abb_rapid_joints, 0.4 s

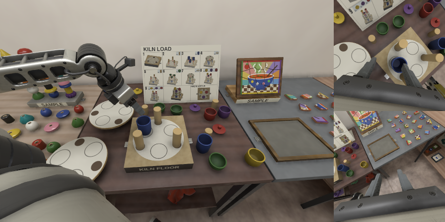R joints 148 105 -115 129 -88 83 12, 371 -367 292, 61 19 -76, 30 -95 0, 44. L joints 107 95 -106 132 -99 70 22, 365 339 155, 38 -11 -92, -29 -96 0, 71. Torso joints 373. Base. Head 32 42. Camera 111 44 473, 63 39 -68, 53 -85 0
T_ROB_R: MoveAbsJ [147.8,104.6,-114.9,129.3,-87.7,83.2,11.6], vmax, fine, tool0;
T_ROB_R: g_MoveTo 44.2;
T_ROB_L: MoveAbsJ [107.0,95.1,-106.3,131.9,-99.2,69.6,21.6], vmax, fine, tool0;
T_ROB_L: g_MoveTo 71.2;
Set_torso [373.4];
Set_base [0.0,0.0,0.0];
Set_head [31.8,42.5];

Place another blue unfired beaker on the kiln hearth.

T_ROB_R: MoveAbsJ [147.9,104.5,-114.9,129.2,-87.6,83.3,11.7], vmax, fine, tool0;
T_ROB_L: MoveAbsJ [111.8,98.6,-109.5,118.0,-99.3,68.8,16.1], vmax, fine, tool0;
Set_head [31.9,42.4];
